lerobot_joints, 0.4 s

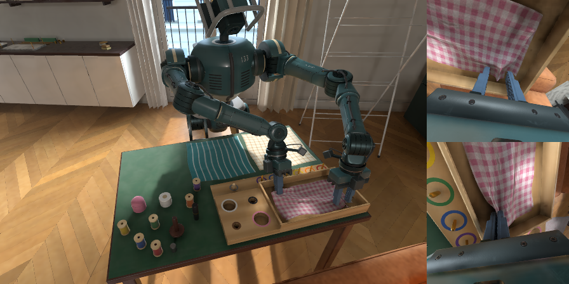R joints 96 -1 -114 75 -103 64 -7, 545 56 29, 41 0 -91, 91 1 41, 2. L joints 90 27 -104 54 94 -71 28, 638 235 33, 15 -1 -99, -1 100 -1, 34. Torso joints 287. Base. Camera 1037 -274 666, -78 16 -61, 23 97 -3
{"right_j1.pos": 95.7, "right_j2.pos": -1.0, "right_j3.pos": -113.8, "right_j4.pos": 75.3, "right_j5.pos": -103.4, "right_j6.pos": 63.6, "right_j7.pos": -7.2, "right_grip.pos": 2, "left_j1.pos": 89.6, "left_j2.pos": 26.8, "left_j3.pos": -103.6, "left_j4.pos": 54.2, "left_j5.pos": 94.2, "left_j6.pos": -71.0, "left_j7.pos": 28.2, "left_grip.pos": 31, "t1.pos": 287.0, "forward.pos": 0.0, "left.pos": 0.0, "turn_left.pos": 0.0}

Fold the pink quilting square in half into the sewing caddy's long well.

{"right_j1.pos": 95.7, "right_j2.pos": -1.0, "right_j3.pos": -113.8, "right_j4.pos": 75.3, "right_j5.pos": -103.4, "right_j6.pos": 63.6, "right_j7.pos": -7.2, "right_grip.pos": 3, "left_j1.pos": 90.0, "left_j2.pos": 27.1, "left_j3.pos": -103.4, "left_j4.pos": 54.7, "left_j5.pos": 94.1, "left_j6.pos": -71.4, "left_j7.pos": 28.4, "left_grip.pos": 31, "t1.pos": 287.0, "forward.pos": 0.1, "left.pos": -0.1, "turn_left.pos": 0.0}
